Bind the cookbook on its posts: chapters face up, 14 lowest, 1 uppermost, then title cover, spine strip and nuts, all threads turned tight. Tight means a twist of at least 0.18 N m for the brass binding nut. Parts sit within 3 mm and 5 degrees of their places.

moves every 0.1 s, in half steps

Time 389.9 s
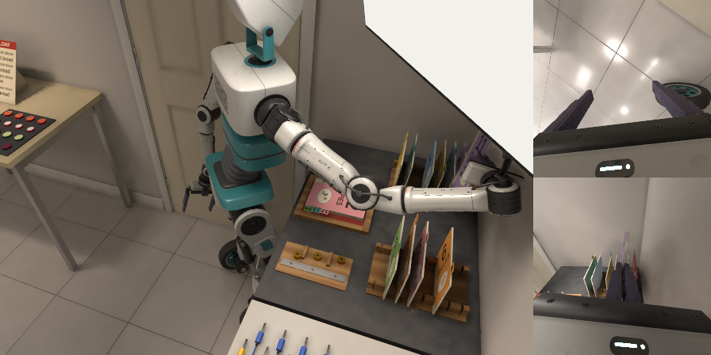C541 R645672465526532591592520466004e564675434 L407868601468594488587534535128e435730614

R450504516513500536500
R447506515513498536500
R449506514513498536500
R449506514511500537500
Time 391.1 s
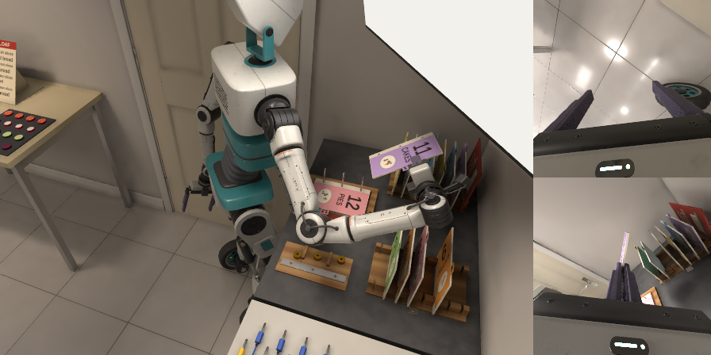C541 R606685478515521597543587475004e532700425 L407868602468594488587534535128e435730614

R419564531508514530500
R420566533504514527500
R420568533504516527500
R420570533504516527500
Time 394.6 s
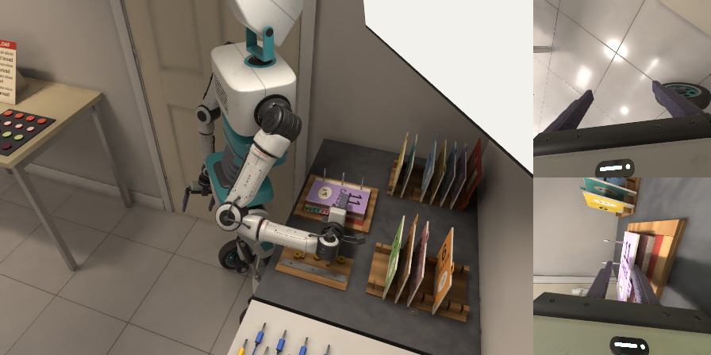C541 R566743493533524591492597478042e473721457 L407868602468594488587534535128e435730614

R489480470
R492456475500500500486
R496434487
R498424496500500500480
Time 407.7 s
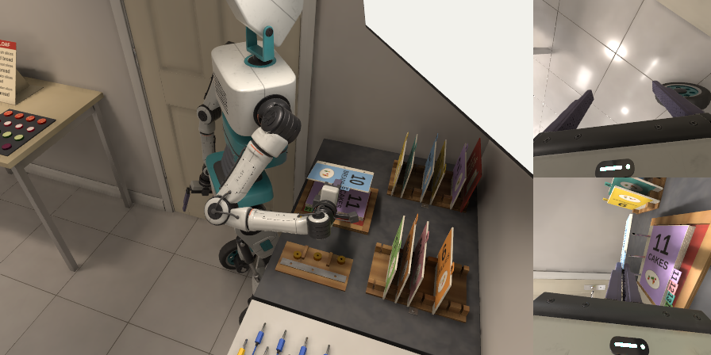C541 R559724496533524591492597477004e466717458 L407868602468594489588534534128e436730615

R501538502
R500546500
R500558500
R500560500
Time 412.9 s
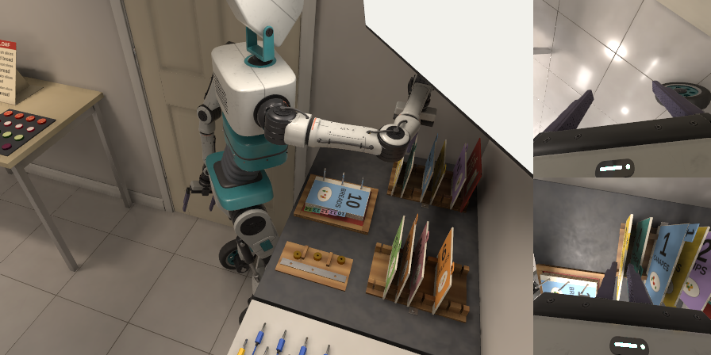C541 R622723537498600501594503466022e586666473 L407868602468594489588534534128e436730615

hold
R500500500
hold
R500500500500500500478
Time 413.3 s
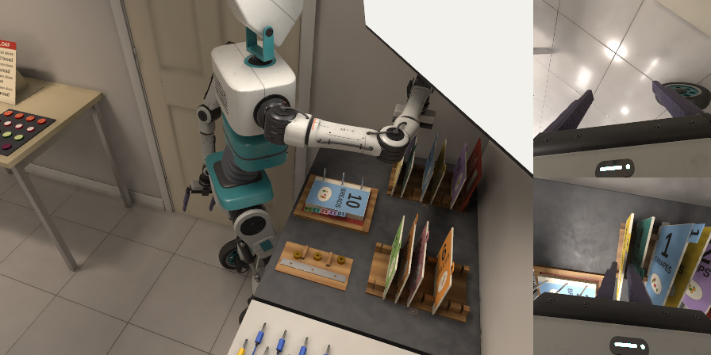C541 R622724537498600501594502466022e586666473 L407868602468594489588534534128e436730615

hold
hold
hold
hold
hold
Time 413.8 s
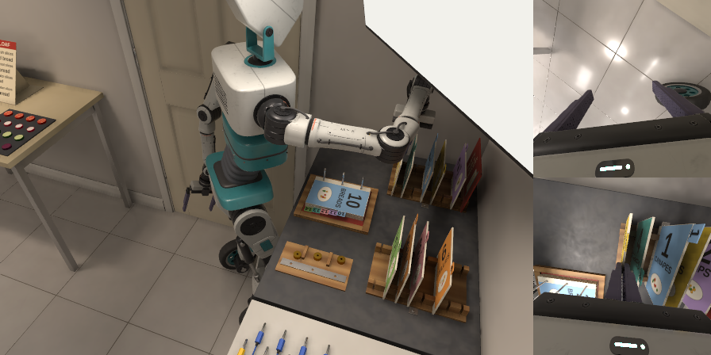C541 R622724537498600501594502466004e586667473 L407868602468594489588534534128e436730615

R500494500
R502468499
R500440496502500499500
R496428482513500496500
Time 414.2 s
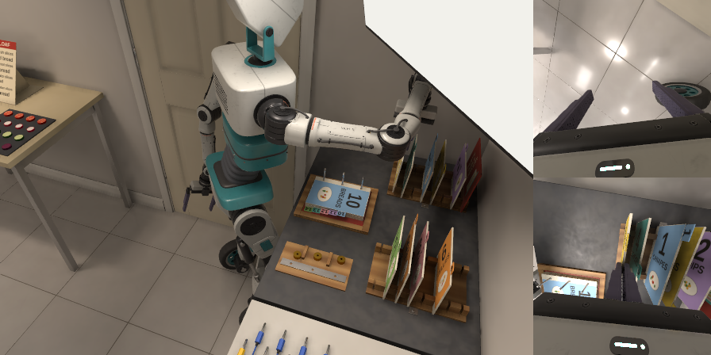C541 R622717537498600501594502466004e586664472 L407868602468594489588534534128e436730615

R491430464525500492500
R487442451531500491500
R482456446533500490500
R481462447534500488500
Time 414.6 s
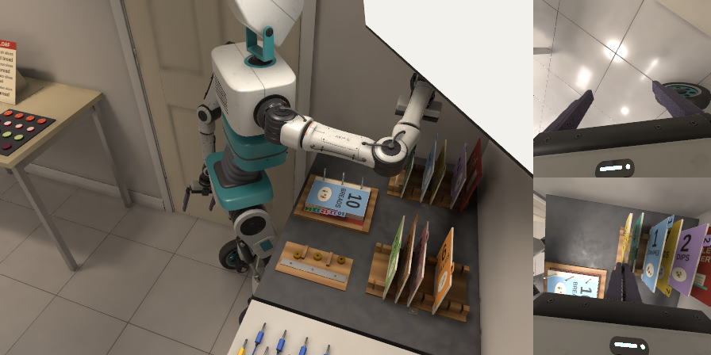C541 R619705527506597523594503467004e578663451 L407868602468594489588534534128e436730615

R482460449536502487500
R482458446535502489500
R482458446535500489500
R482460446537500489500
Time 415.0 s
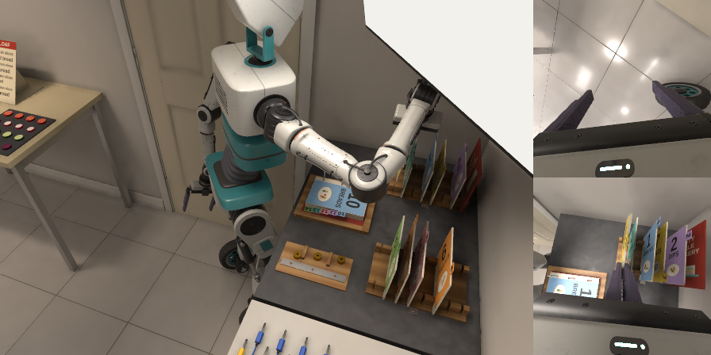C541 R616697517514588545594502466004e560663429 L407868602468594489588534534128e436730615

R482460444537500489500
R482456444535500489500
R480458445535502489500
R473468451534506497500
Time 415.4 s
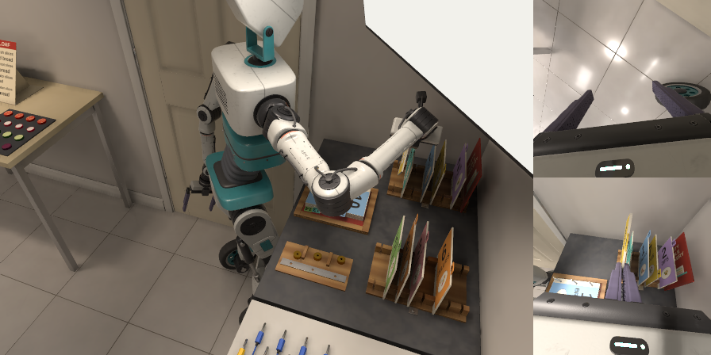C541 R612687505521571567594503467004e536658415 L407868602468594489588534534128e436730615

R468482458533508504500
R463502474528512515500
R459520489523516524500
R454530498519516529500e456492497
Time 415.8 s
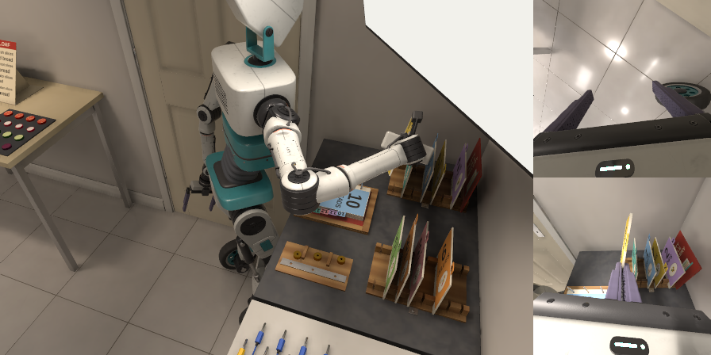C541 R603686497524554581589520460004e519652412 L407868602468594489588534534128e436730615

R455532500517514530500e461496497
R455530500517514530500
R457530499517514530500
R457532499517514530500
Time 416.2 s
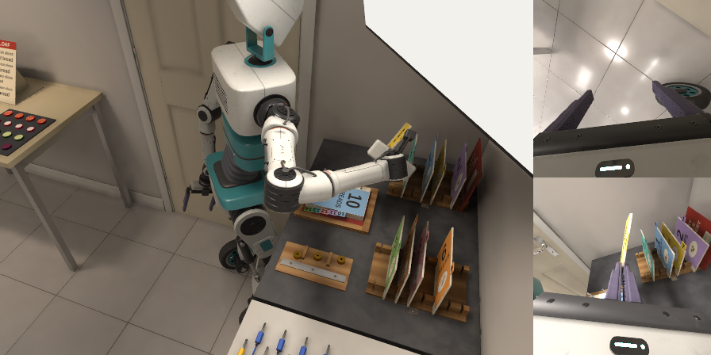C541 R595692497522549584579542455004e510651411 L407868602468594489588534534128e436730615

R457532499518516531500
R457532499518516531500
R457532499517514530500
R457532499517514530500
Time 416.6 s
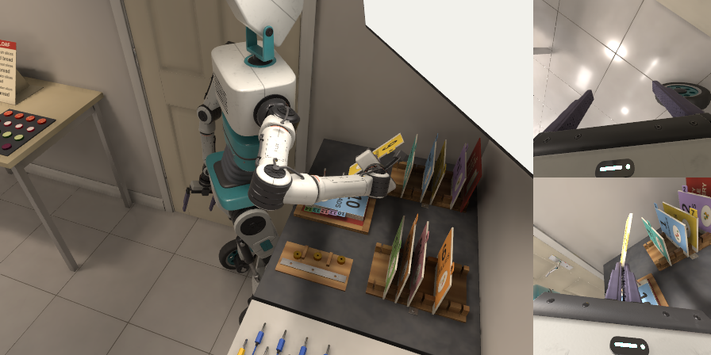C541 R585699497522542588561565454004e502649412 L407868602468594489588534534128e436730615

R457530499517516530500
R456530497517516530500
R456532497517514530500
R457532499519514529500
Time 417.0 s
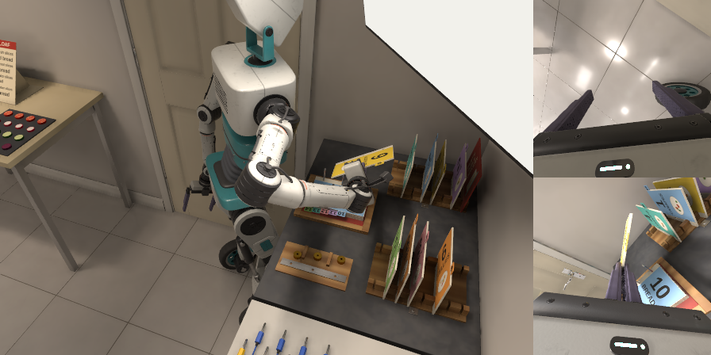C541 R575707497525535591536584458004e496648413 L407868602468594489588534534128e436730615

R459530498517514530500
R459530498517514530500
R457532499517514530500
R457532499517514530500e484504503
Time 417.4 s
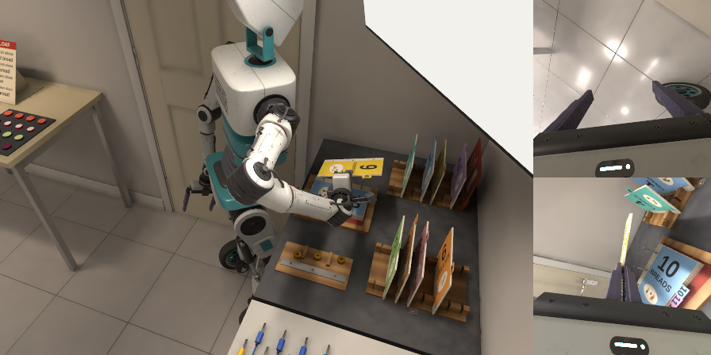C541 R565714496528528592511594468004e492648414 L407868602468594489588534534128e436730615

R461534497517514530500e486510503
R470544499513510522500
R482550500506506513500
R493534499503502505500
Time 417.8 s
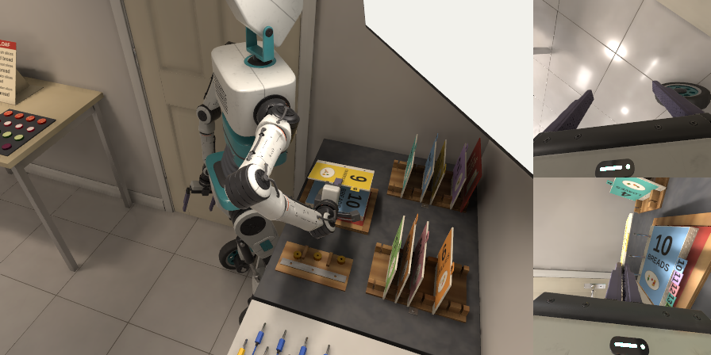C541 R559724496532524592493597477004e491652414 L407868602468594489588534534128e436730615

hold
hold
hold
R500512500500502500500
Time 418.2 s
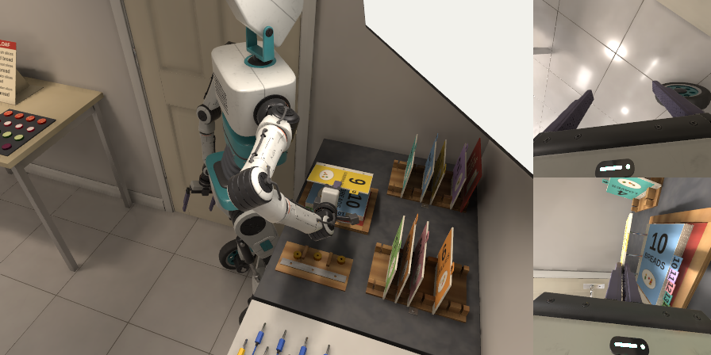C541 R558725496532524592492597477004e492652413 L407868602468594489588534534128e436730615

R500526500
R502542499
R502552499
R500550500
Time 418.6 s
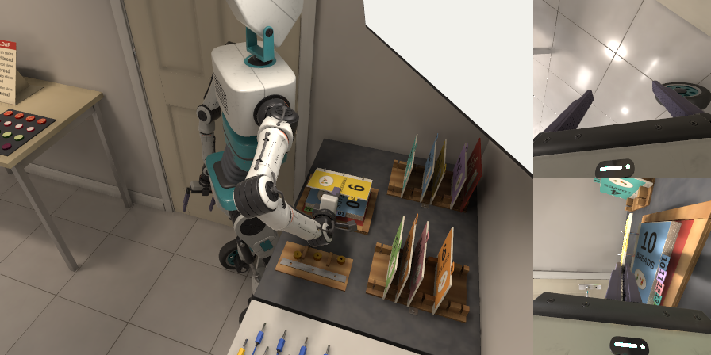C541 R559734496532524592492597478004e496658412 L407868602468594489588534534128e436730615

R498544501e550516493
R498536501e585492492
R500520500e565488497
hold
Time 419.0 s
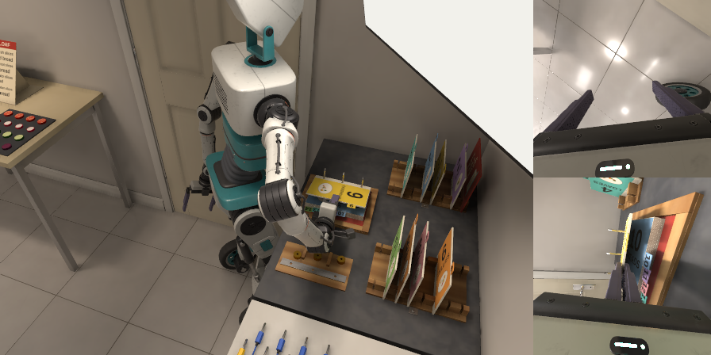C541 R559741496532524592492597478004e509659411 L407868602468594489588534534128e436730615

hold
hold
R501500502500500500538
hold
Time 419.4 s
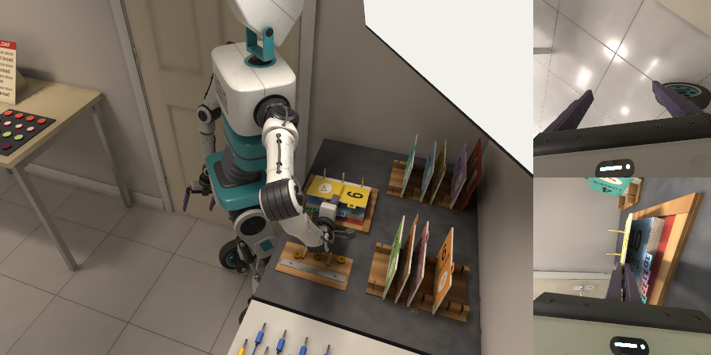C541 R559741496532524591492597477004e509659411 L407868602468594489588534534128e436730615

R500500500
hold
hold
hold
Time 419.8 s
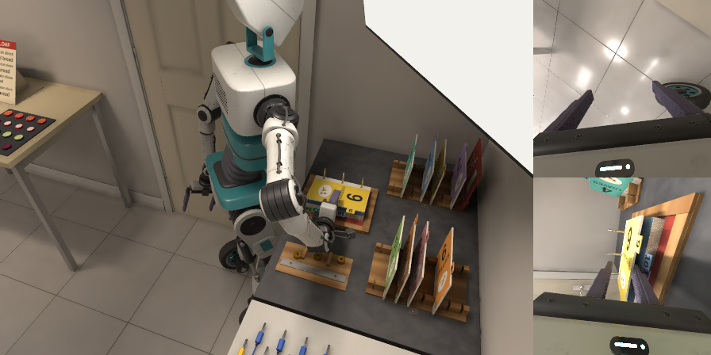C541 R559741496532524591492597477042e509659411 L407868602468594489588534534128e436730615

R496500493
R489498474e503486501
R486482462e490470503
R491444473e463450507
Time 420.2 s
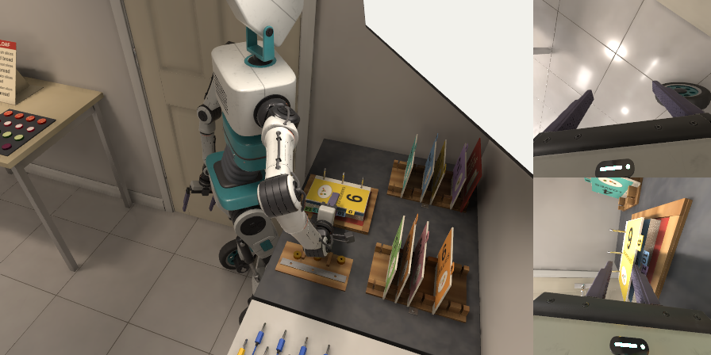C541 R557740491532524591492597477042e508656411 L407868602468594489588534534128e436730615

R502414481498498496497
R517410476494490492500
R531420467491482487495
R544444458489478483500
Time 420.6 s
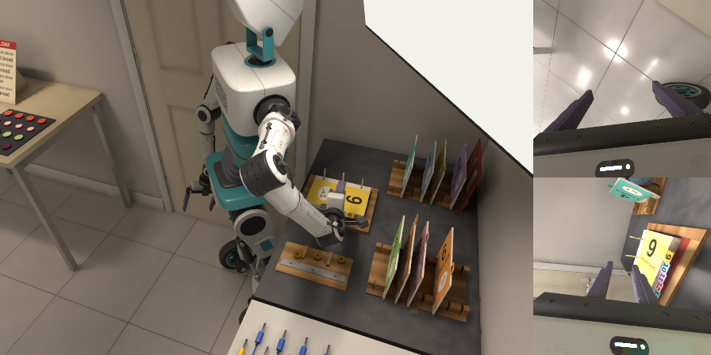C541 R560722486527527592499596472041e500641414 L407868602468594489588534534128e436730615

R549462451486474480493
R552468448485474478500
R552468448485474478497
R552468448486474480500
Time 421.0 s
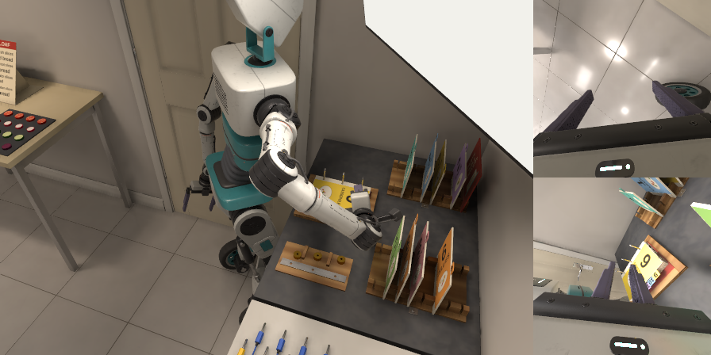C541 R572713473511536592523590462031e505641414 L407868602468594489588534534128e436730615

R552470448486474480496
R550472448485474478500
R549474449483474479500
R546476453481474480500
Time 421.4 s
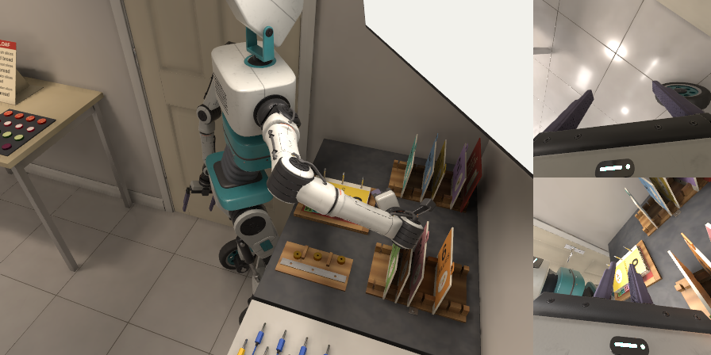C541 R583707461499547588544579458027e514645413 L407868602468594489588534534128e436730615

R543482456480476481496
R538488459479476484500
R532492464475478486500
R527498469472480485500
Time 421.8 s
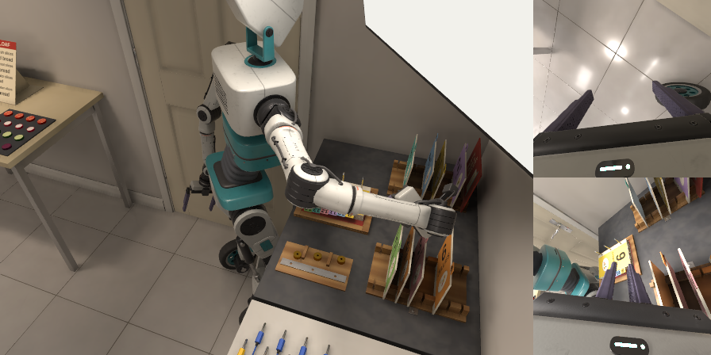C541 R591704452491563577561565454023e523649413 L407868602468594489588534534128e436730615

R522502472471480486500
R517506476471480487500
R514508480470482488500
R514508480470482488500
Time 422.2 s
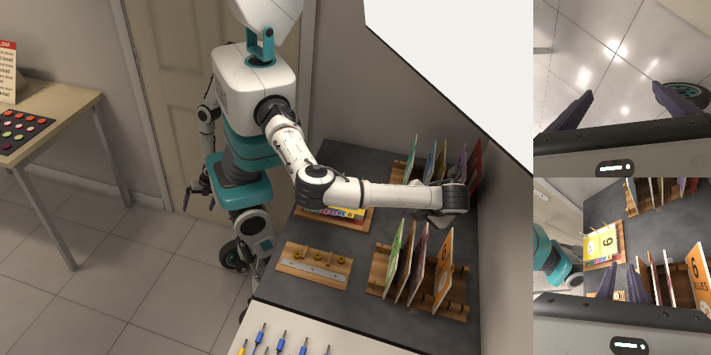C541 R595705447488580559573548451023e528651414 L407868602468594489588534534128e436730615

R514508480470482488500
R516508479470482488500
R516506479470482488500
R516506479470482488500
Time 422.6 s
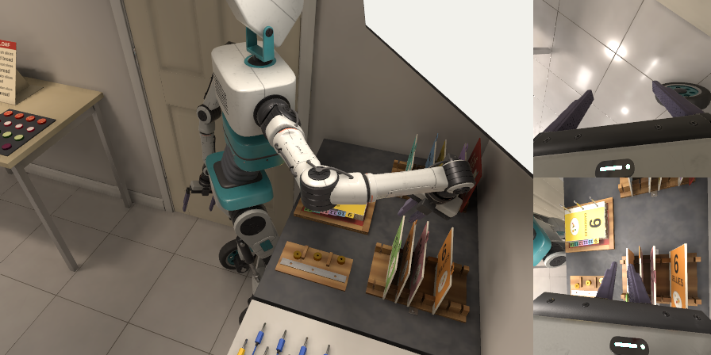C541 R598707442488592538584529454023e531652414 L407868602468594489588534534128e436730615

R515506477470482488500
R515506477470482488500
R516506479470482488500
R518508478470482488500
